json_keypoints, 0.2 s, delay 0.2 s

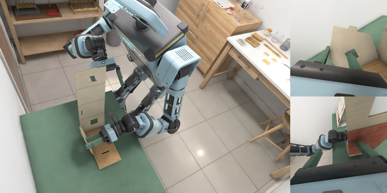R 394 145 1035, 14 88 -46, 99 -15 1, 110. L 581 279 892, 96 -16 -21, -26 -67 -69, 54. Base. Camera 765 608 1759, -51 -36 -78, -76 61 22
{"right": {"points": [377.0, 39.4, 1090.7, 329.5, 154.6, 1035.1, 457.9, 134.5, 1035.8]}, "left": {"points": [464.8, 298.7, 917.4, 570.8, 254.6, 866.6, 590.2, 304.0, 917.8]}, "base": [0.0, 0.0, 0.000]}

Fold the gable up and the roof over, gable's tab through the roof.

{"right": {"points": [387.1, 78.8, 1103.0, 329.8, 187.3, 1043.4, 459.5, 178.2, 1043.9]}, "left": {"points": [447.5, 306.7, 897.3, 559.8, 261.5, 870.3, 570.3, 304.6, 914.9]}, "base": [0.0, 0.2, 0.000]}
